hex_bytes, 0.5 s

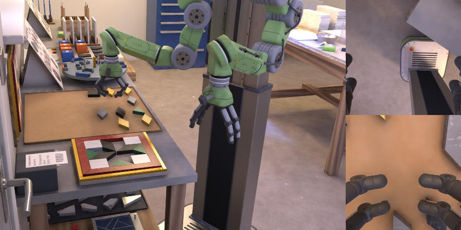R -233 635 1641, 0 100 -1, 99 0 -13, 35, tips 19 -26 131, 18 25 131, -18 26 131, -18 -25 131. L 156 544 1153, 0 100 0, -76 0 65, 126, tips 18 74 147, 18 -74 147, -18 -74 147, -18 74 147. Base. Camera 682, 2 40 92, 100 -5 0

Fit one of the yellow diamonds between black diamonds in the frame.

DBE9248127FA7FF585B86800800800800800800800800800800800800800800800800800800000800800800800800800800800800800800800800800800
